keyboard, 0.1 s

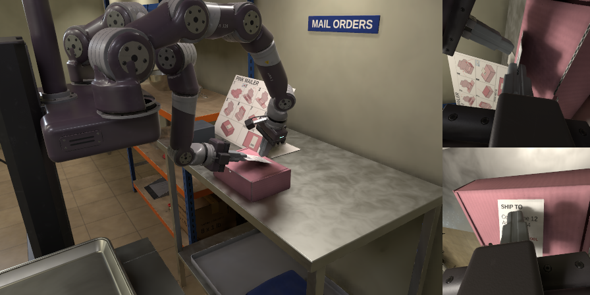R 125 451 1069, -21 92 34, 48 40 -78, 0. L 47 448 1031, 81 30 51, -26 95 -16, 0. Base. Camera 560, -2 37 93, 100 4 0

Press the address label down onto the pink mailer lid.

R> a1 f5 w1 L> a1 f7 s1 z2
